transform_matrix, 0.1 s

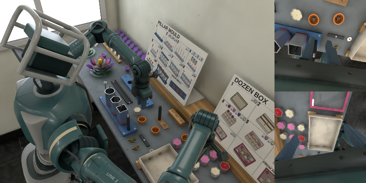R 395 -387 232, 0 0 -100, -94 -34 0, 110. L 404 15 162, -1 0 -100, 0 -100 0, 27. Base. Camera -9 -725 992, 35 66 -66, 88 -48 -1
right matrix: 0.342 -0.940 0.003 0.395 -0.940 -0.342 -0.002 -0.387 0.003 -0.002 -1.000 0.232; gripper: 0.110
left matrix: 1.000 0.001 -0.006 0.404 0.001 -1.000 -0.001 0.015 -0.006 0.001 -1.000 0.162; gripper: 0.027
base: 0.000 0.000 0.000

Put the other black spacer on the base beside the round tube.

right matrix: 0.342 -0.940 0.002 0.395 -0.940 -0.342 -0.001 -0.387 0.002 -0.001 -1.000 0.232
left matrix: 1.000 0.000 -0.002 0.465 0.000 -1.000 -0.002 0.012 -0.002 0.002 -1.000 0.157; gripper: 0.032
